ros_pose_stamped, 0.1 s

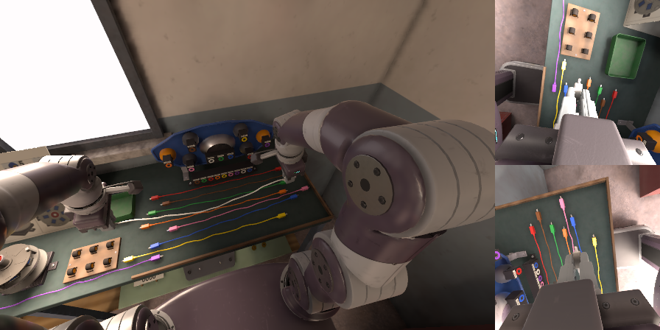R 340 -256 206, 11 -20 -97, -99 0 -11, 12. L 333 261 208, 12 21 -97, 99 1 12, 12. Base. Camera 17 -22 684, 64 -19 -75, -29 -96 0
right_pose: {position: {x: 0.3396, y: -0.2556, z: 0.2055}, orientation: {x: 0.698, y: -0.707, z: 0.111, w: 0.031}}
right_gripper: {position: 0.0117}
left_pose: {position: {x: 0.3333, y: 0.2614, z: 0.2078}, orientation: {x: -0.694, y: -0.710, z: -0.117, w: 0.032}}
left_gripper: {position: 0.0116}
base: {forward: 0.0000, left: 0.0000, turn_left: 0.000}

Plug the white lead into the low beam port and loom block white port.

right_pose: {position: {x: 0.3385, y: -0.2582, z: 0.2052}, orientation: {x: 0.698, y: -0.707, z: 0.111, w: 0.031}}
right_gripper: {position: 0.0004}
left_pose: {position: {x: 0.3323, y: 0.2589, z: 0.2089}, orientation: {x: -0.694, y: -0.710, z: -0.118, w: 0.032}}
left_gripper: {position: 0.0005}
base: {forward: 0.0004, left: -0.0469, turn_left: 0.000}
